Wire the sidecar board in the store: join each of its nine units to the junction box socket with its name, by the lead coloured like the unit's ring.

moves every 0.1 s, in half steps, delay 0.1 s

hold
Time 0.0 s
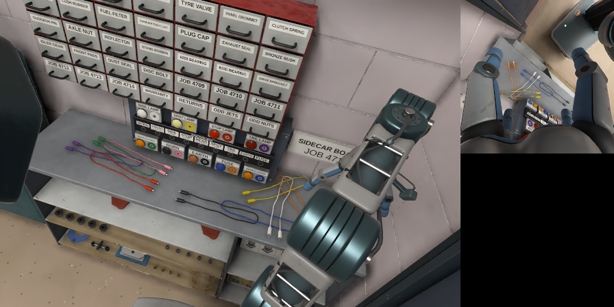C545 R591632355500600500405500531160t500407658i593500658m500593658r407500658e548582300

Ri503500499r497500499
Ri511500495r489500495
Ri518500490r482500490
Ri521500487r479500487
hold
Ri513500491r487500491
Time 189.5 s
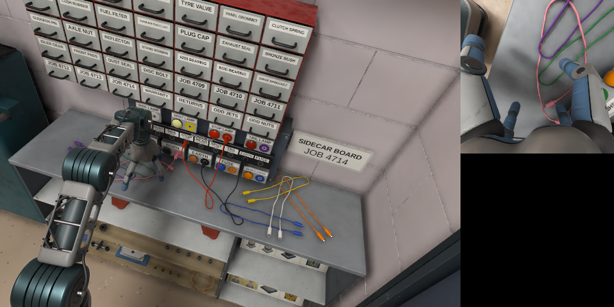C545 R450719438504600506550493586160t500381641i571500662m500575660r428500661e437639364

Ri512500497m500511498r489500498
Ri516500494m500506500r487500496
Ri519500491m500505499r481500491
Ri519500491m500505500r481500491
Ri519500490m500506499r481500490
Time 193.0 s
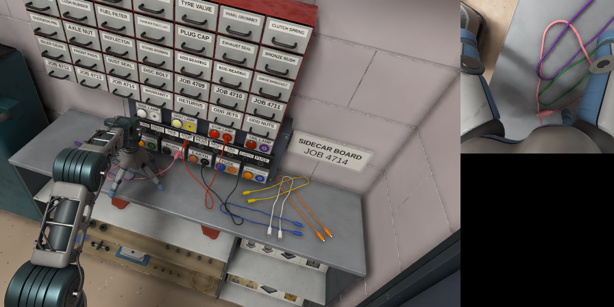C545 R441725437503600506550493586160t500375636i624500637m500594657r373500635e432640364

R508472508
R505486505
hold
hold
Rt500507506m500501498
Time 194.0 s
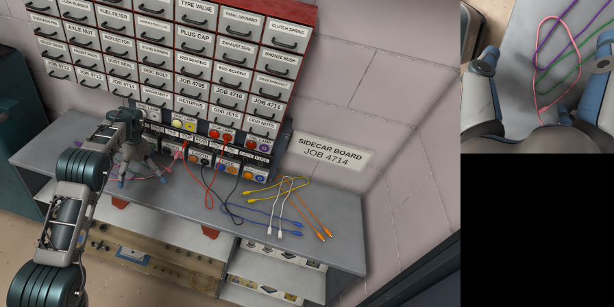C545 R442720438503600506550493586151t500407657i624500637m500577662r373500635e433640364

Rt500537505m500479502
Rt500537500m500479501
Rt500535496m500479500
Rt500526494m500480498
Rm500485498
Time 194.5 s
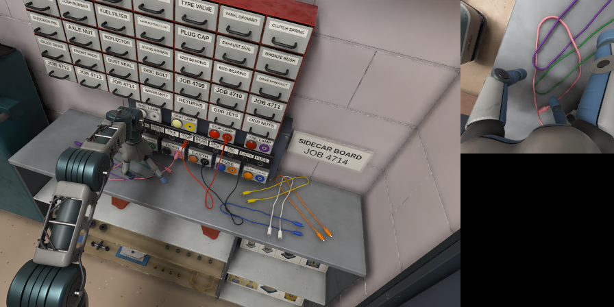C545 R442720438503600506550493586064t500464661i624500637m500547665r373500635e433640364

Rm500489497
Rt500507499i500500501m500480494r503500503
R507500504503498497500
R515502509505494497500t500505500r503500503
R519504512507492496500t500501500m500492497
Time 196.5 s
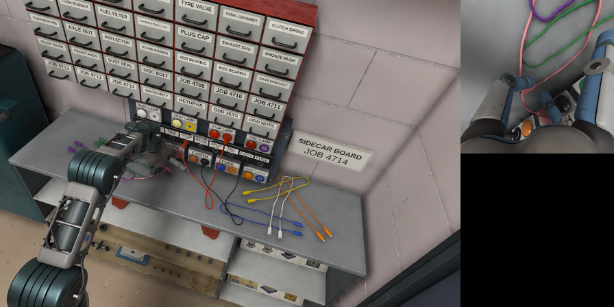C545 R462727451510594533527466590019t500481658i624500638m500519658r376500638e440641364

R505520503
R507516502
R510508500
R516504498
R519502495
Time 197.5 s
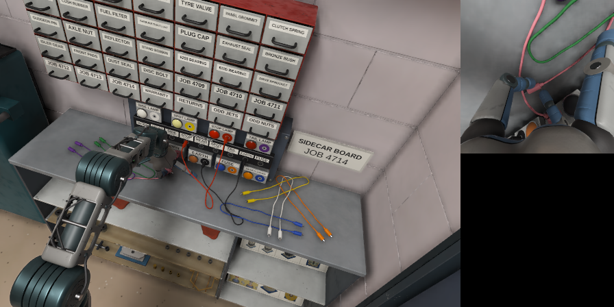C545 R467730451510594533526466590017t500482657i624500638m500519658r376500638e444642365

Rt500497501
hold
Rt500503501m500495500
R500502500
Rt500504501m500495500
Rt500505500m500494500
Rt500505500m500495500
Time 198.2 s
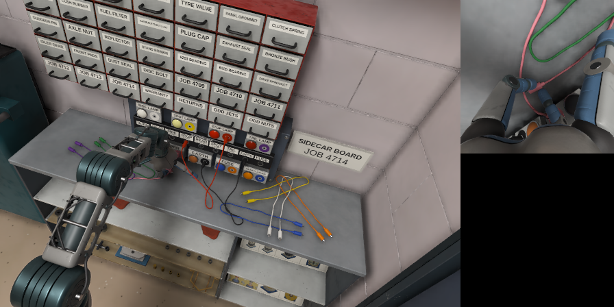C545 R468730451510594533527466590009t500486657i624500638m500514658r376500638e444642365

Rt500501499m500498499
Rt500505498i498500502m500491496r502500502
Rt500507497i494500505m500489495r507500506
Ri493500506m500489495
Ri493500506r507500506
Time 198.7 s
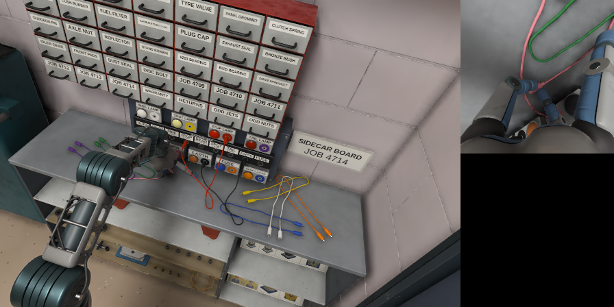C545 R468730451510594533527466590004t500489658i623500639m500513658r378500640e444642365

Ri493500505r507500505
Ri493500505r507500505
Ri493500505
R498502499i493500505r506500504
R491502490i493500505r506500504
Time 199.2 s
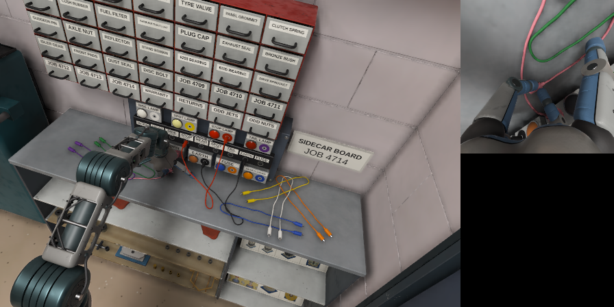C545 R468730451510594533527466590004t500490658i612500648m500513658r388500648e444642365

R480502478
R473504467i499500501r504500502
R471506464i501500499
R473506467i503500498
R479506474i503500498r503500501
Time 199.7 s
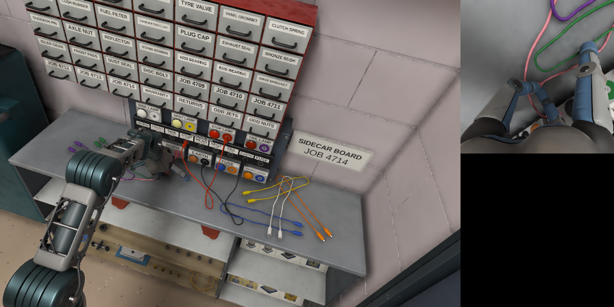C545 R462730444511594534527465590000t500494656i607500652m500509657r395500652e439636359

R486506485i500500499
Rr502500501
Ri499500501
R498506499498498500500i495500503
hold
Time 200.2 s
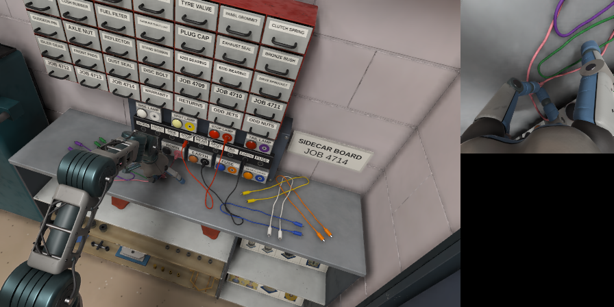C545 R460730442511594533527465590000t500494656i607500651m500509657r398500653e438635358

Ri499500500
R500500500500500500500i499500500
Ri499500500
hold
hold
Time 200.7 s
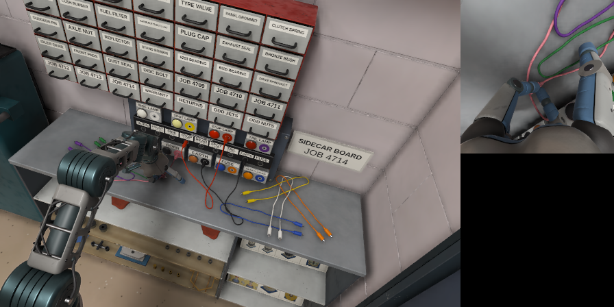C545 R461729442510594534526465590000t500493656i603500653m500509657r398500653e438635358

hold
R498506499
R498508499499500502500
hold
R498508499
hold
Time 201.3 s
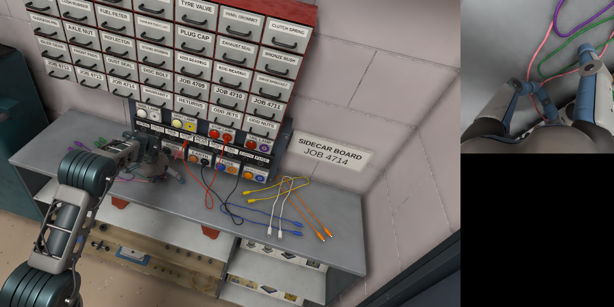C545 R460730442510594533527465590000t500493656i602500653m500509657r398500653e438635358

hold
R500500500500500500500
hold
hold
hold
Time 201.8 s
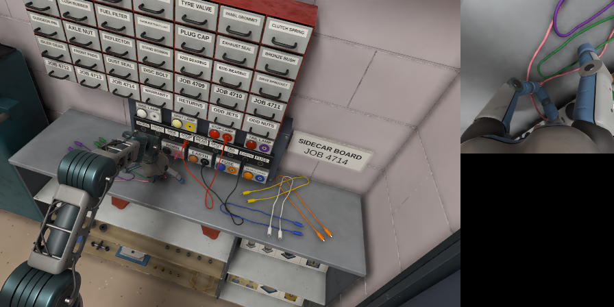C545 R460730442510594534527465590000t500493656i602500653m500508656r398500653e438635358

R500500500
hold
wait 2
Rm500494497
Rt500499499i506500497m500498498r493500496
Rt500493501i516500490m500504500r484500490
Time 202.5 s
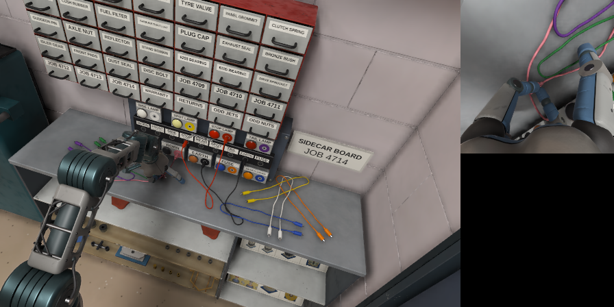C545 R460729442510594534527465590000t500493656i602500653m500508656r398500653e438635358

Rt500491501m500508501r483500488
Rt500492502i514500490r486500490
Rt500494501i510500492m500506501r490500492
Rt500495501
hold
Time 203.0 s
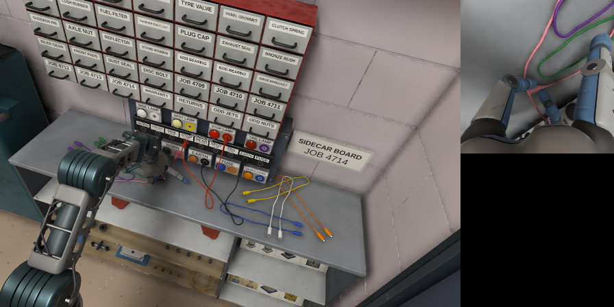C545 R460730442510594534527465590014t500484657i621500641m500516657r378500640e438635358

hold
R500506500492500502500
R500510500485500506500
R503510503479502507500t500500501
R505512503475504508500
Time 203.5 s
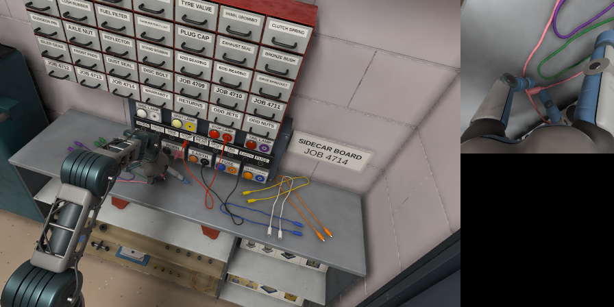C545 R460730442508595529527470591016t500482657i624500639m500517657r376500638e440637360

R507514502473504509500
R506516501475502508500t500501500m500500501
R505516497479502507500t500502499
R504518493484502504500
Rm500500502
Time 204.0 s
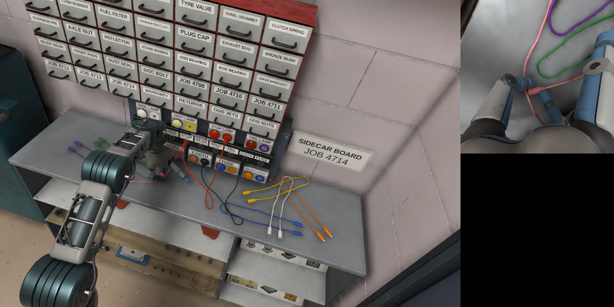C545 R461730443503599511530489595016t500482658i624500639m500517656r376500638e446645369

hold
hold
hold
Rt500505500m500501501
hold
Rt500505500
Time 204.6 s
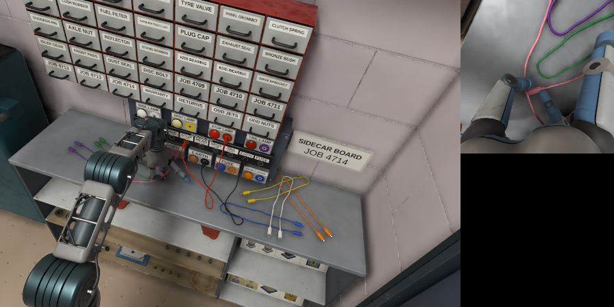C545 R461730443503600509530491595013t500485658i624500639m500517657r376500638e446646369

Rt500505500m500501501
Rt500505500m500502501
Rt500505500
Rt500506500
Rt500506500m500502501
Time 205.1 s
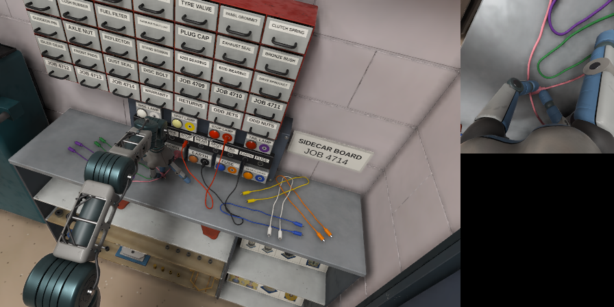C545 R461730443503600509531491595007t500492658i624500639m500518656r376500638e446646369

Rt500502499m500500501
Rt500504497i499500501m500494498r501500501
Rt500504497i497500503m500492498r503500503
Ri496500504r504500504
Rr504500504
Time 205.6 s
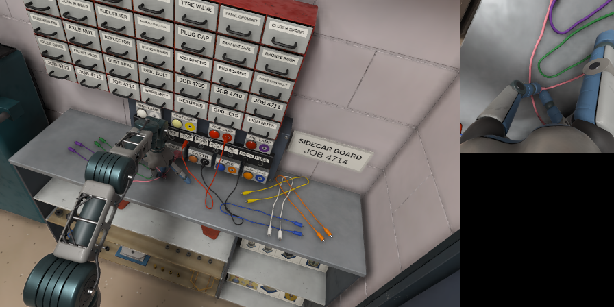C545 R462730443503600509531491595001t500498656i623500639m500518656r377500639e446646369

Ri497500502
Ri498500502r502500502
R500502502500500500500
Ri496500503
Ri498500501m500494498
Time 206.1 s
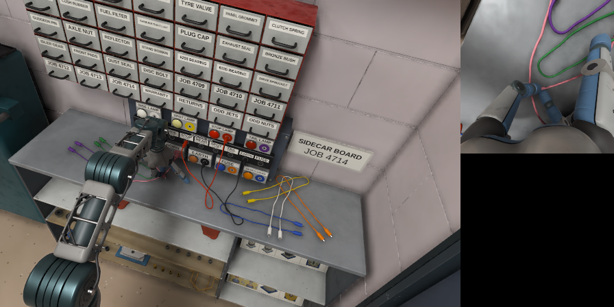C545 R462730444503600509531490595000t500498656i618500644m500515656r382500643e446646369

R501504498t500504498i498500501m500494498r501500501
Rt500504497i496500503m500493497r502500502
R500500500500500500500t500504498i493500505m500494498r503500502
Rt500503498i495500504m500496498r501500501
Rt500503498m500495498
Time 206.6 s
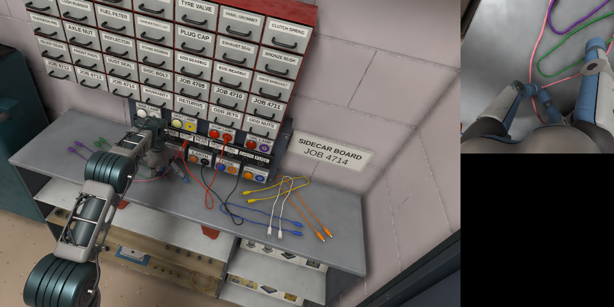C545 R461729444503600509531490595000t500498656i612500648m500514655r384500645e446646369

Rt500503499i500500499m500497499r502500501
Rt500502499i501500499r501500501
Rt500497500i505500496m500499499r498500499
Rt500488501i510500493m500503501r493500494
Rt500483502i512500491m500505502r493500494
Rm500506502r494500495
